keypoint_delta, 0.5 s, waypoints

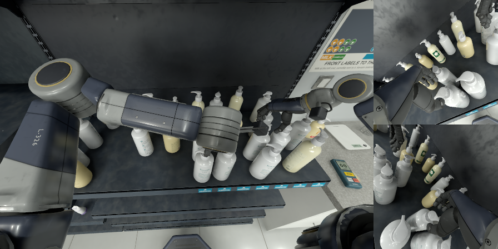R 309 385 361, -1 100 0, -66 -1 75, 49, tips 15 15 124, 21 79 126, 4 78 125, -12 79 122, -27 81 109. L 57 382 269, 0 100 0, 10 0 -100, 48, tips 15 -15 124, 21 -78 125, 4 -78 126, -13 -79 121, -28 -81 110. Base. Camera 595, 0 72 69, 100 0 0

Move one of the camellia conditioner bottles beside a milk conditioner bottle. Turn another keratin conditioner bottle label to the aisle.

R459490479518500529488501471t500501500i500500500m500501500r500500500l500500500 L424483593494499501508501492t500501500i501499500m500500500r500500500l500500500 B500500500
